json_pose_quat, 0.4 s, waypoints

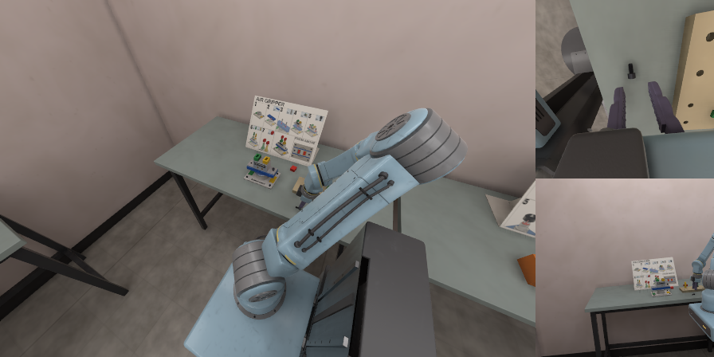R 42 -345 57, 18 2 -98, 7 -100 0, 30. Camera -24 113 685, 31 -61 -73, -89 -45 0
{"arm": {"position": [0.042, -0.345, 0.057], "rotation": [0.005, -0.995, -0.032, -0.090], "gripper": 0.030}}

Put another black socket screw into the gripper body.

{"arm": {"position": [0.047, -0.348, 0.019], "rotation": [0.008, -0.996, -0.002, -0.092]}}
